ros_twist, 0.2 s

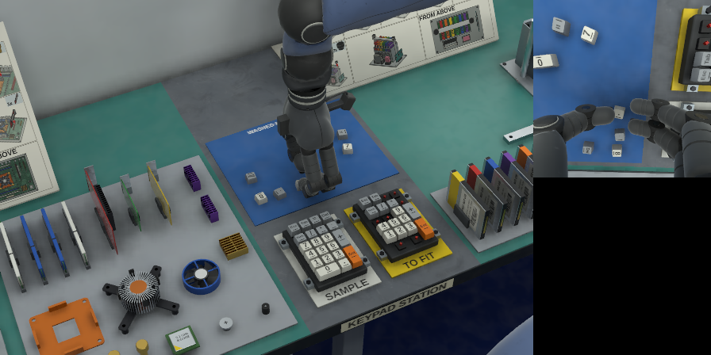R 762 83 876, 0 0 -100, -100 -9 0, 18, tips 0 -21 159, 15 20 160, -15 19 160. Camera -237 438 1964, 67 -19 -72, -31 -95 -3

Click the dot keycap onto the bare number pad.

twist: {linear: {x: 0.012, y: 0.013, z: -0.031}, angular: {x: 0.00, y: 0.00, z: 0.00}}
gripper: {position: 0.018}
thumb: {thumb_x: 0.000, thumb_y: 0.000, thumb_z: 0.000}
index: {index_x: 0.000, index_y: 0.000, index_z: 0.000}
middle: {middle_x: 0.000, middle_y: 0.000, middle_z: 0.000}
